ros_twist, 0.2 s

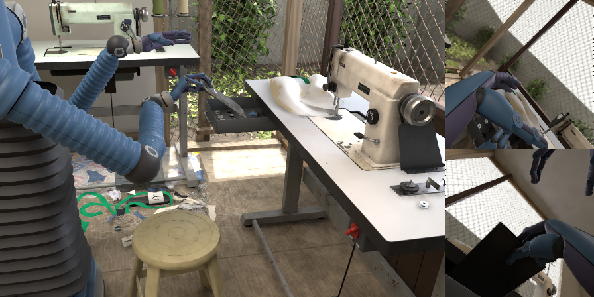R 737 309 800, 99 0 -17, 17 2 99, 12, tips 14 27 144, 23 54 142, 6 54 141, -9 35 58. L 630 340 988, 83 -55 6, -55 -83 -3, 116, tips 15 27 139, 23 -111 142, 6 -111 142, -11 -111 137. Camera 416 -1347 1345, 20 88 -43, 98 -21 3

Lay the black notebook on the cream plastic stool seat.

right_twist: {linear: {x: -0.010, y: 0.000, z: -0.003}, angular: {x: 0.01, y: -0.06, z: 0.00}}
right_gripper: {position: 0.000}
right_thumb: {thumb_x: 0.005, thumb_y: -0.003, thumb_z: 0.000}
right_index: {index_x: 0.000, index_y: 0.000, index_z: 0.000}
right_middle: {middle_x: 0.000, middle_y: 0.000, middle_z: 0.000}
right_ring: {ring_x: 0.000, ring_y: 0.000, ring_z: 0.000}
left_twist: {linear: {x: 0.000, y: 0.000, z: 0.000}, angular: {x: 0.00, y: 0.00, z: 0.00}}
left_gripper: {position: 0.116}
left_thumb: {thumb_x: 0.000, thumb_y: 0.000, thumb_z: 0.000}
left_index: {index_x: 0.000, index_y: 0.000, index_z: 0.000}
left_middle: {middle_x: 0.000, middle_y: 0.000, middle_z: 0.000}
left_ring: {ring_x: 0.000, ring_y: 0.000, ring_z: 0.000}
